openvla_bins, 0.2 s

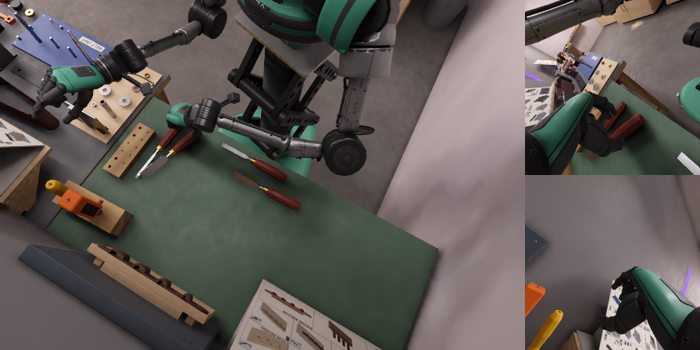R -461 -129 682, -64 74 20, -29 1 -96, 37, tips 15 12 124, 15 82 125, 6 44 74, -10 40 66, -21 39 60. L -220 -136 920, -17 43 89, 68 70 -21, 42, tips 15 -19 124, 23 -75 126, 6 -75 125, -10 -40 66, -21 -39 60. Base. Camera 1732, 4 -33 -94

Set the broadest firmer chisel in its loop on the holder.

128 128 128 128 128 128 96 128 128 128 128 128 128 128 128 128 128 128 128 128 128 128 127 128 136 128 129 130 111 128 128 128 128 128 128 128 128 128 128 128 128 128 128 128 128 128 128
